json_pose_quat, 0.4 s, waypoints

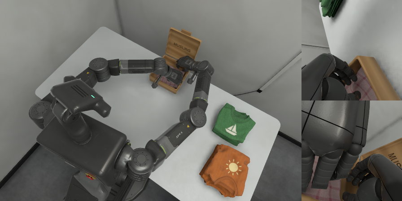R 706 -164 66, 24 20 -95, 22 94 25, 20, tips 15 29 124, 21 64 125, 4 64 125, -12 64 121, -28 67 110. L 601 -154 65, 39 17 -90, -4 98 17, 19, tips 15 -29 124, 21 -63 125, 4 -64 125, -13 -64 122, -28 -66 109. Base. Camera 23 -295 1072, 36 19 -91, 44 -90 -1
{"right": {"position": [0.706, -0.164, 0.066], "rotation": [0.109, 0.125, 0.979, 0.115], "gripper": 0.020, "thumb": [0.015, 0.029, 0.124], "index": [0.021, 0.064, 0.125], "middle": [0.004, 0.064, 0.125], "ring": [-0.012, 0.064, 0.121], "little": [-0.028, 0.067, 0.110]}, "left": {"position": [0.601, -0.154, 0.065], "rotation": [0.201, -0.004, 0.976, 0.088], "gripper": 0.019, "thumb": [0.015, -0.029, 0.124], "index": [0.021, -0.063, 0.125], "middle": [0.004, -0.064, 0.125], "ring": [-0.013, -0.064, 0.122], "little": [-0.028, -0.066, 0.109]}, "base": [0.000, 0.000, 0.000]}

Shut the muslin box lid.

{"right": {"position": [0.706, -0.165, 0.071], "gripper": 0.027, "thumb": [0.015, 0.026, 0.125], "index": [0.021, 0.068, 0.125], "middle": [0.004, 0.067, 0.125], "ring": [-0.012, 0.068, 0.121], "little": [-0.028, 0.071, 0.110]}, "left": {"position": [0.601, -0.154, 0.070], "gripper": 0.028, "thumb": [0.015, -0.025, 0.124], "index": [0.021, -0.067, 0.125], "middle": [0.004, -0.068, 0.125], "ring": [-0.013, -0.069, 0.122], "little": [-0.028, -0.070, 0.109]}}
